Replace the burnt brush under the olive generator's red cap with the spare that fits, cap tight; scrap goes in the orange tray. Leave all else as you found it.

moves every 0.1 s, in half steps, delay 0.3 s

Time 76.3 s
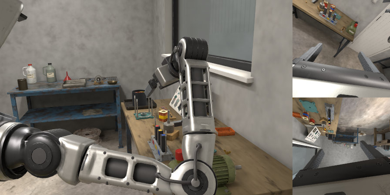C514 R511542442474554580414525456110e519573360 L380572461586546522536475410110e301609430

hold
Le481488496
Le451468490
Le434452486
Le434446483
Le439442482
Le445440481
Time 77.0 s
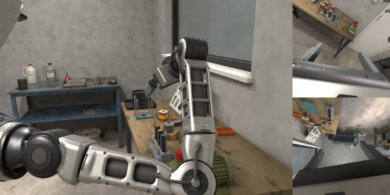C514 R511542442474554580414525456110e519573360 L380572461586546522536475410110e296606429

Le451438483
Le458438483
Le464440485
Le471448485
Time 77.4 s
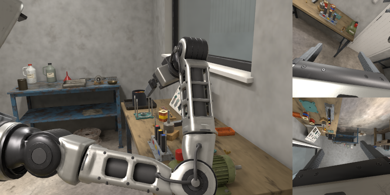C514 R511541442474554580414525456110e519573360 L380572461586546522536475410110e283593425

hold
hold
hold
hold
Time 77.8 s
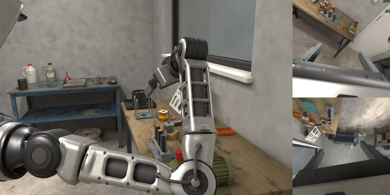C514 R511541442474554580414525456110e519573360 L380572461586546522536475410110e275581422

hold
B504500500
B510500500
B517500500
B522500500
B528500500
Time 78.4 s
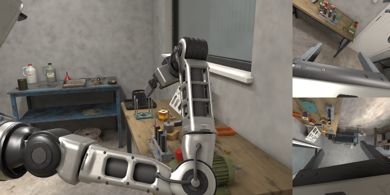C514 R511541442474554580414525456110e519573361 L380572461586546522536475410110e274580422

B534500500
B540500499
B545500499
B549500500
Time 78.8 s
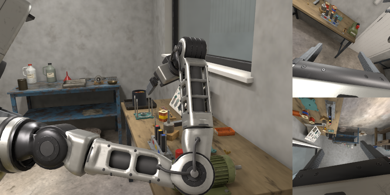C514 R513541451474554580414525456110e521573370 L381572470586546522536475410110e276580431

B554500500
B558500500
B562500500
B565500500
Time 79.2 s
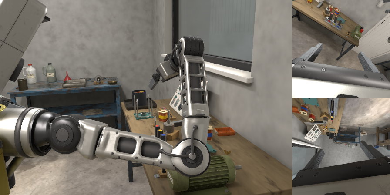C514 R515541470475554580414525456110e523573388 L384572489586546522536475410110e278580450

B567500499
B570500499
B572500499
B573500500
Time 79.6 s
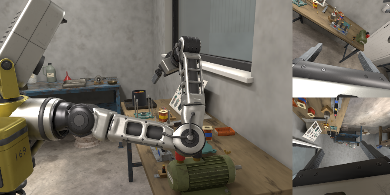C514 R519541496475554580414525456110e526573414 L387572515586546522536475410110e282580476

B574500500
B574500500
B574500499
B573500499
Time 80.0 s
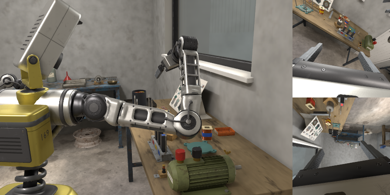C514 R523542526475554580414525456110e530573445 L391572546586546522536475410110e286580507

B572500499
B570500500
B568500500
B565500500
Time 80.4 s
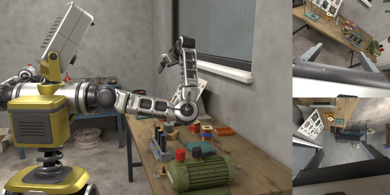C514 R527542558475554580414525456110e535573476 L396572577586546522536475410110e290580539

B561500499
B558500499
B554500500
B549500500
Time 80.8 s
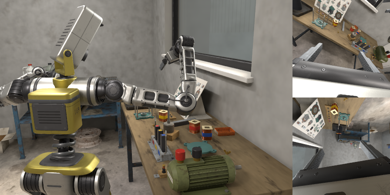C514 R531542587475554580414525456110e539573505 L400572607586546522536475410110e294580568

B544500500
B539500500
B534500500
B528500500
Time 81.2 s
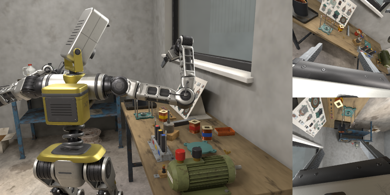C514 R534542610475555580414525456110e542573529 L403572630586546521536475410110e297580592

B522500500
B516500500
B510500499
hold
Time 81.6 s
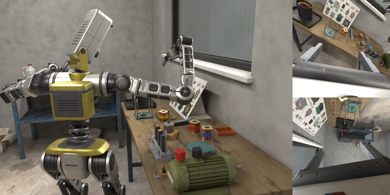C514 R536542625475555580414525456110e544573543 L405572645586546521536475410110e299580607

B501500497
B500500492
B500500486
B500500480
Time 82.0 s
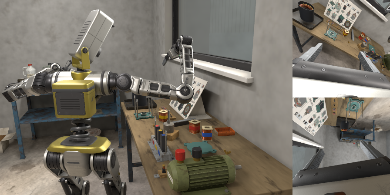C514 R537542630475555580414525456110e544573548 L406572650586546521535475410110e300580612

R501500498 B500500474
B500500468
B501500463
L503500499 B501500458
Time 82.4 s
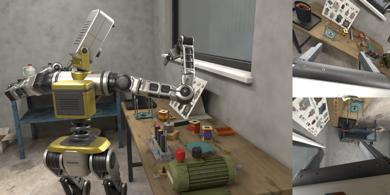C514 R540541625478554581412525460110e544573543 L409572650587546518532475408110e302580616

R500500500 B500500453
R501500498 B500500448
B500500443
B500500438
